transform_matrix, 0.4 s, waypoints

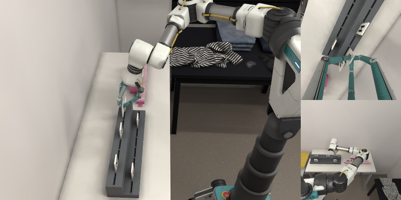R 616 -191 145, 29 -3 -96, 95 -10 29, 0, tips 0 -7 198, 4 4 199, -3 4 199. Base. Camera 548 716 1031, -4 -72 -69, -100 6 0
matrix: 0.108 0.950 0.292 0.616 0.994 -0.103 -0.030 -0.191 0.001 0.293 -0.956 0.145; gripper: 0.000; thumb: 0.000 -0.007 0.198; index: 0.004 0.004 0.199; middle: -0.003 0.004 0.199
base: 0.000 0.000 0.000

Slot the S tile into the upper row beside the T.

matrix: 0.103 0.952 0.288 0.612 0.995 -0.099 -0.029 -0.215 0.001 0.289 -0.957 0.225; gripper: 0.055; thumb: 0.000 0.024 0.183; index: -0.033 -0.019 0.175; middle: 0.034 -0.020 0.174
